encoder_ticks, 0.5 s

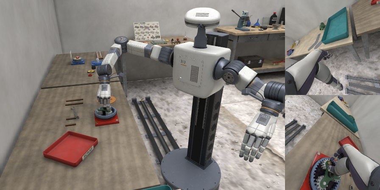R joints 115 72 -128 109 -72 39 155, 503 -296 88, 0 0 -100, 63 77 0, 7, tips 15 31 124, 15 63 125, 7 44 74, -10 40 66, -22 39 59. L joints -16 65 46 122 72 -90 12, 409 473 188, 0 0 -100, -100 0 0, 96, tips 15 12 123, 21 -106 124, 4 -106 125, -13 -107 122, -28 -104 102. Torso joints 609. Base. Camera 1121 652 705, -62 -65 -44, -72 69 -1
3355,2871,593,3294,1226,2497,3811,7,15,31,124,15,63,125,7,44,74,-10,40,66,-22,39,59,1865,2784,2570,3435,2870,1028,2190,96,15,12,123,21,-106,124,4,-106,125,-13,-107,122,-28,-104,102,609,0,0,2048

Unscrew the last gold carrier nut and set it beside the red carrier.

3355,2870,593,3294,1227,2498,3810,0,15,38,124,16,56,126,7,44,74,-10,40,66,-21,39,59,1865,2784,2570,3435,2870,1028,2190,96,15,12,123,21,-106,124,4,-106,125,-13,-107,122,-28,-104,102,609,0,0,2048
